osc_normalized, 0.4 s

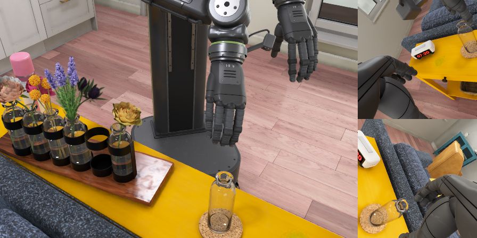R 685 -80 211, 3 -10 -99, 98 -19 5, 53, tips 12 7 104, 18 72 105, 3 72 105, -11 73 102, -23 74 92. L 556 82 250, 0 0 -100, -100 0 0, 81, tips 13 10 103, 18 -89 104, 3 -90 105, -11 -90 102, -24 -88 86. Camera 1136 -261 608, -77 16 -62, 21 98 0

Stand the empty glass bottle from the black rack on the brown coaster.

[-0.035, 0.006, 0.014, 0.000, 0.000, 0.000, -0.31, 0.000, 0.000, 0.000, 0.000, 0.000, 0.000, 0.000, 0.000, 0.000, 0.000, 0.000, 0.000, 0.000, 0.000, 0.000, 0.000, 0.000, 0.000, 0.000, 0.000, 0.000, -1.00, 0.000, 0.000, 0.000, 0.000, 0.000, 0.000, 0.000, 0.000, 0.000, 0.000, 0.000, 0.000, 0.000, 0.000, 0.000]
